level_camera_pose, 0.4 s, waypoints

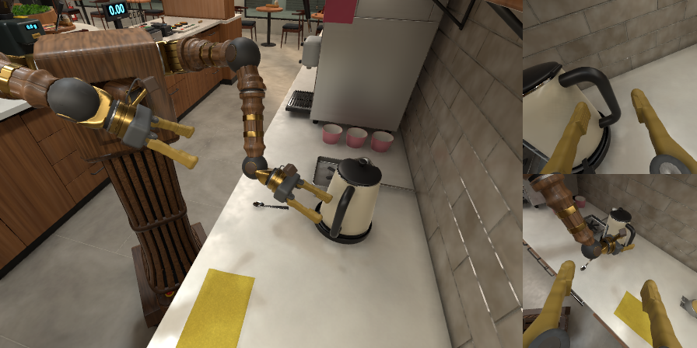R -151 309 466, 79 57 22, 25 3 -97, 100. L 163 500 469, 84 27 -47, -49 2 -87, 64. Camera 659, 1 64 77, 100 -1 0
R462577366579557522525503403100 L541625367584527453451502413064

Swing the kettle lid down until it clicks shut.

L519623367588529462460503409100
